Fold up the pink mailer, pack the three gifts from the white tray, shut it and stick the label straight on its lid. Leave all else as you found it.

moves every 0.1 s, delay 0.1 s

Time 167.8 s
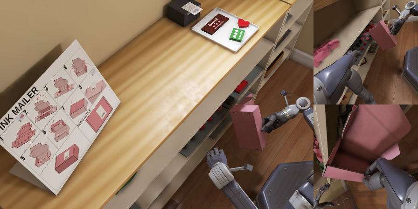C552 R624837476429494429455581537000t511540623i522549625m506555626r490543556l478542551e705837433 L567815410527596502510499401096t515536606i521370607m504370608r487369604l469375583e596810338

R501480500m499487493e500480501 L501479500e500480500
R501480500e500480500 L501480500e500480500
R501481500e500480500 L501481500e500481501
R501481500e500480500 L501481500e500481501
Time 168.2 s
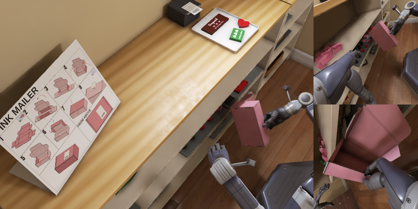C552 R624828477429494429455581538000t511540623i523549625m506554626r490543556l478542551e705828433 L567806410527596502510499401096t515536606i521370607m504370608r487369604l469375583e596801338

R500479500t508529486i495482491e500480501 L501478500e499479500
R500478500e500480501 L500478500e499479500
R501479500e500480501 L500479500e500480501
R501480500e500480500 L501480501e500481500
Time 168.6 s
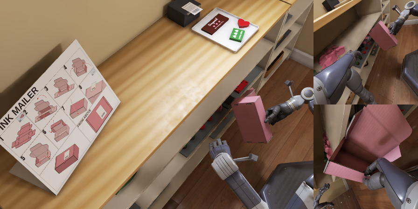C552 R624819476429494429455581537000t512540623i523549625m506554625r490543556l478542551e705819433 L567797409527596502510499401096t515536606i521370607m504370608r487369604l469375583e596792338

R501480500e500480500 L501480501e500480500
R501480500e500480500 L501480500e501480500
R501479500e500480501 L501479499e500480500
R501479500t509529486e500480501 L501479500e500480500
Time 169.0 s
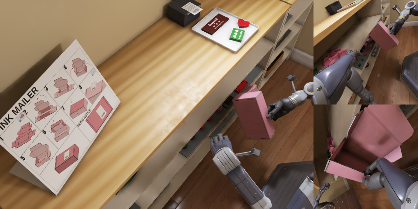C552 R624810476429494429455581538000t512540623i523549625m506554625r490543556l478542551e705810433 L567789410527596502510499401096t515536606i521370607m504370608r487369604l469375583e596783338

R501480500e500480500 L501479500e500480500
R501480500e500480501 L501479500e500480500
R501480500e500480501 L501480500e500480500
R501479500e500480501 L501479500e500480500
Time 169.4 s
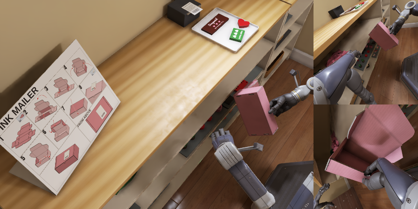C552 R624801476429494429455581537000t512540623i523550625m506554625r490543556l478542551e705801433 L567780410527596502510499401096t515536606i521370607m504370608r487369604l469375583e596774338

R501479500e500480501 L501478500e500480500
R501479500e500480501 L501478500e500480500
R501479500e500480501 L501479500e500480500
R501480500e499480500 L501480500e500480500
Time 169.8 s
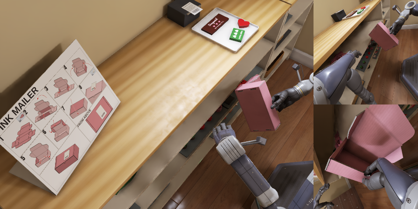C552 R624792476429494429455581537000t512540623i523550625m506554625r490543556l478542551e705792433 L567770410527596502510499401096t515536606i521370607m504370608r487369604l469375583e595765338

R501481500e499480500 L501481500e501481500
R500481500t510529486m499487493e500480500 L501480500e500481500
R500479500e500480501 L502479501e500480500
R501479500e500480501 L502479501e500480500
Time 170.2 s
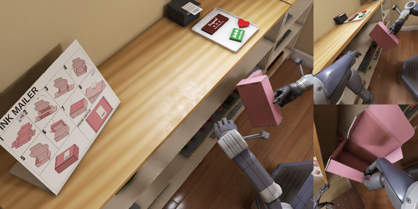C552 R624784476429494429455581537000t513540624i523550625m505553625r490543556l478542551e705784433 L567762409527596502510499401096t515536606i521370607m504370608r487369604l469375583e596757338

R502480500e500480500 L501480500e500480500
R501480500e500480501 L501480500e500480500
R501480500e500480501 L501480500e500481501
R501483500e500480499 L501482500e501482501
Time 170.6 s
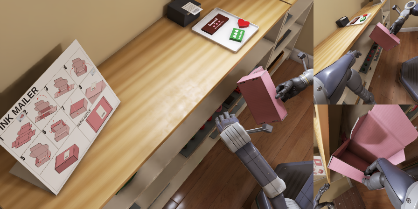C552 R624775476429494429455581537000t513540624i523550626m505553625r490543556l478542551e705775433 L567753410527596502510499401096t515536606i521370607m504370608r487369604l469375583e596748338

R501486500e499480498 L501486500e503484500
R501489500e499486499 L501489500e502488500
R501493500e500492500 L501492500e500493500
R501496500e500497501 Le499496500
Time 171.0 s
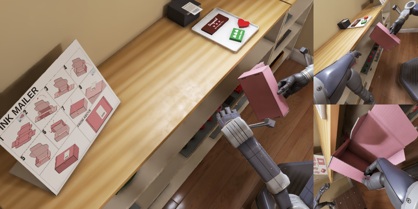C552 R624770476429494429455581537000t513540624i523550626m505553625r490543556l478542551e704768432 L567748410527596502510499401096t515536606i521370607m504370608r487369604l469375583e597743338

hold
hold
R501498500 L502497500
R501494500e500495501 L502493500e500495500
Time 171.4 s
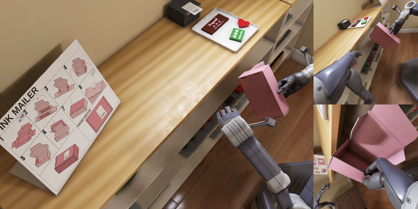C552 R624769476429494429455581537000t513540624i523550626m505553625r490543556l478542551e704768432 L567747410527596502510499401096t515536606i521370607m504370608r487369604l469375583e596742338

R501486500e500487501 L501486500e500487500
R502479500e500481501 L501479500e499480500
R502474500e501480503 L501474500e497477501
R501474500e501481503 L502473500e497477501
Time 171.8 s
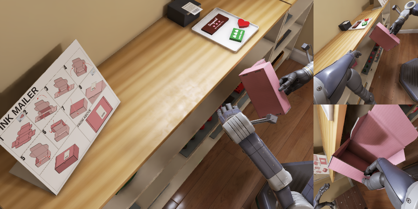C552 R624762476429494430455581538000t513540624i523550626m505553625r490543556l478542551e704761433 L567740410527596502510499401096t515536606i521370607m504370608r487369604l469375583e596735338

R501478500e501481502 L502478500e499479500
R501480500e500481501 L501480500e500480500
R501481500e500480500 L501481500e500481501
R501481500e500480500 L501480500e500480501
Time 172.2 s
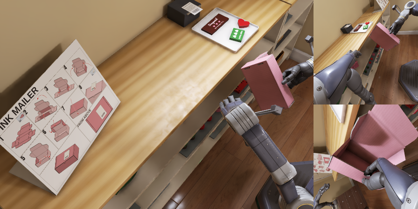C552 R624752476429494429455581538000t513540624i523550626m505553625r490543556l478542551e705752433 L567731410527596502510499401096t515536606i521370607m504370608r487369604l469375583e596726338

R501483500e499480500 L501483500e501482500
R501489500e499483499 L501489500e503487500
hold
hold
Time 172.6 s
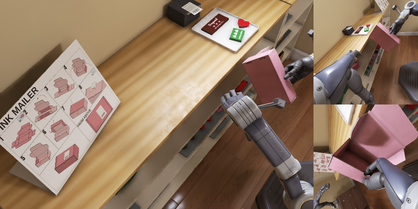C552 R624747476429494429455581537000t513540624i523550626m505553625r490543556l478542551e704746432 L567725409527596502510499401096t515536606i521370607m504370608r487369604l469375583e597720338

hold
hold
hold
R500487501507496499500
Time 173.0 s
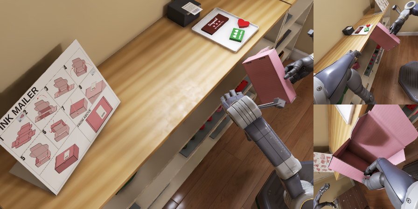C552 R624747476429494429455581537000t513540624i523550626m505553625r490543556l478542551e704746432 L567725409527596502510499401096t515536606i521370607m504370608r487369604l469375583e597720338

R498475502514493497500
R497470503517492496500t510529486i495479489m500487492 L502499501
R497471503516492496500
R497471502516492496500
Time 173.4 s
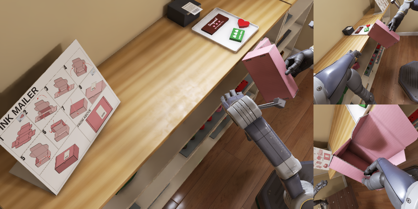C552 R623737477437512423455575549000t514539624i523550626m506552625r490543556l478542551e714750455 L567725410527596502510499401096t515536606i521370607m504370608r487369604l469375583e597720338

R496472501516492496500m499488493
R495475501516492496500
R495478501517492496500
R495482501517493497500m502487492
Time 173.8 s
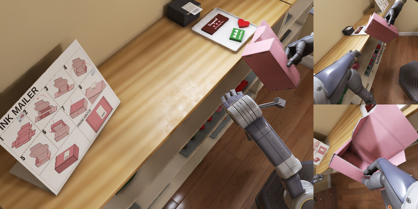C552 R621727478449536422453565560000t514539624i523550626m503552625r490543556l478542551e716743488 L567725410527596502510499401096t515536606i521370607m504370608r487369604l469375583e597720338

R494485500516493497500
R494488500516492496500e483473541
R493491501516492496500e482472536
R493493500516492497500t507529486i494477489m503488493
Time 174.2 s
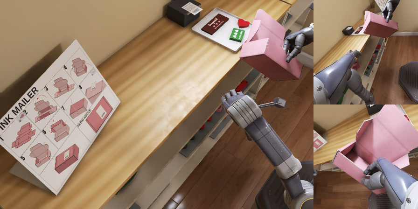C552 R618722478461558428449551569000t515539624i523551626m502550624r490543556l478542551e709731506 L567725410527596502510499401096t515536606i521370607m504370608r487369604l469375583e597720338

R493494500517492496500
R493495499517492496500t506529486i494477488m502489494
R493497499516492496500m499494497
R493498499516492496500m497496498
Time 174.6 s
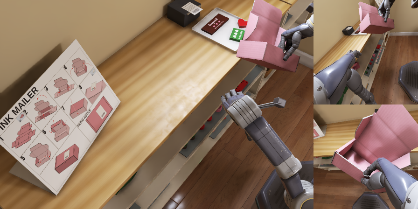C552 R615721478473576441443537573000t516538624i523550626m508550624r490543556l478542551e699721515 L567725410527596502510499401096t515536606i521370607m504370608r487369604l469375583e597720338

R493498499517492496500
R492498499517492496500m498492495
R493499499517492496500i494479489m499488493e479475509
R493499498516492497500e480476507
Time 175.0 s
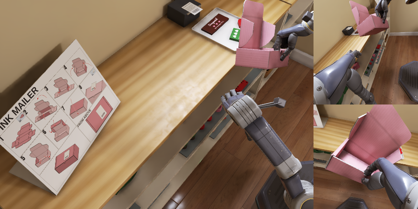C552 R612721479485590460436522573000t514539624i523550625m506553625r490543556l478542551e689710519 L567725410527596502510499401096t515536606i521370607m504370608r487369604l469375583e597720338

R493499498516492496500
R493499499516493496500
R493500498517492496500m498489494
R493500498517492496500
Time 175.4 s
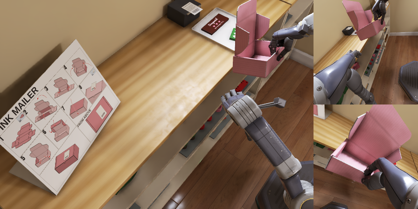C552 R608721479495598482428509569000t515539624i524549625m507553625r490543556l478542551e680701520 L567725410527596502510499401096t515536606i521370607m504370608r487369604l469375583e597720338

R493500499515493497500
R497500499509495498500m500488493
hold
hold
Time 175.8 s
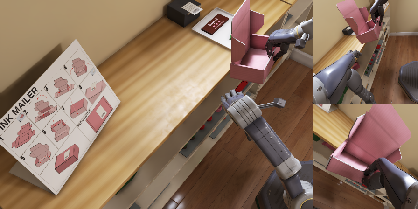C552 R606722479501600500422500563000t514539624i524549625m507553625r490543556l478542551e675696519 L567725410527596502510499401096t515536606i521370607m504370608r487369604l469375583e597720338

Rm497490495
R501499500
B502503500
Rm499488493 B507510500
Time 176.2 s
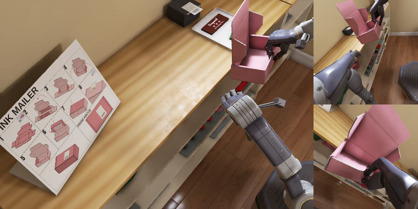C552 R606722479500600500422500563000t514539624i524549625m506554625r490543556l478542551e674696519 L567725410527596502510499401096t515536606i521370607m504370608r487369604l469375583e596720338

B514520500
B521530500
B527539500
B531545501
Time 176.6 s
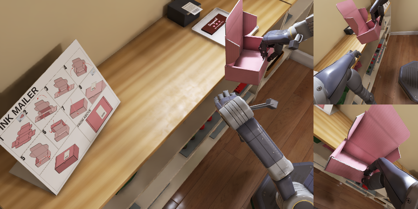C552 R595722476500600499422500563000t514539624i524549625m508553625r490543556l478542551e660696515 L556725407527596502510499401096t515536606i521370607m504370608r487369604l469375583e582720334

B534549501
B535551501
B535550500
B533548500
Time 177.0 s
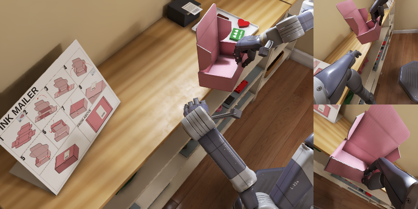C552 R568722468500600500422501563000t514539624i524549625m508553625r490543556l478542551e634696508 L529725399527596502510499401096t515536606i521370607m504370608r487369604l469375583e556720326

B530543500
B525536501
B519527501
B512518500
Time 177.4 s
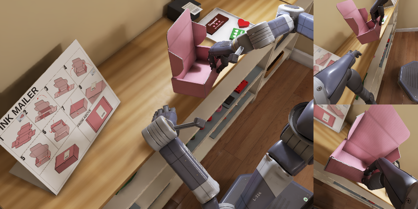C552 R547722462501600500422501563000t514539624i524549625m508553625r490543556l478542551e615696502 L508725392527596502510499401096t515536606i521370607m504370608r487369604l469375583e537720320

Rt509529486 B505508500
hold
hold
hold
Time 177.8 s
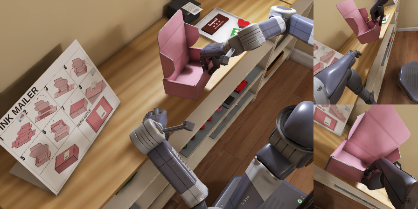C552 R544722461500600500422500563000t515539624i524549625m508553625r490543556l478542551e613696501 L505725391527596502510499401096t515536606i521370607m504370608r487369604l469375583e535720319

hold
hold
hold
hold
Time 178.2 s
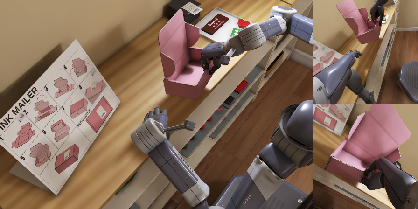C552 R544722461501600500422501563000t515539624i524549625m508553625r490543556l478542551e612696501 L505725391527596502510499401096t515536606i521370607m504370608r487369604l469375583e535720319

hold
R497515506504506504500 L497502509503496494500
R492530511508511507500 L493506517506491489500
R490535512509512507500 L491508520507489487500
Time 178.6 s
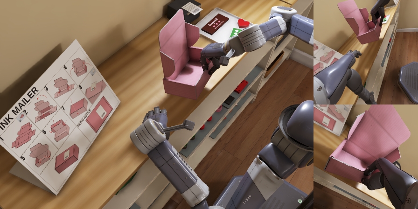C552 R542727463497600504426495567000t515539624i524549625m508553625r490543556l478542551e612700500 L504726394533594506515502401096t515536606i521370607m504370608r487369604l469375583e535722322

R491533511508511507500e498512494 L492508520506489487500
R495530507506507505500e499510495 L493507519506489487500
R499525503504504503500e501510496 L493506519507489487500
R501519501e503508497 L493507520507489487500
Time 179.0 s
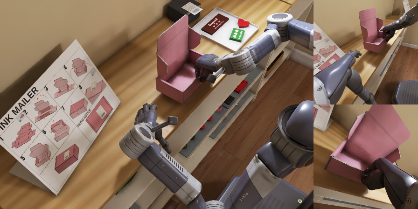C552 R538741467491598515436482575000t515539624i524549625m508553625r490543556l478542551e612705498 L500729403549585522532506405096t515536606i521370607m504370608r487369604l469375583e536726326

R501515501 L493508520507490487500
R501512500 L493508519507490487500
R501509500i494480490m497488493 L493508519507489488500
R502504500 L494508520507489488500
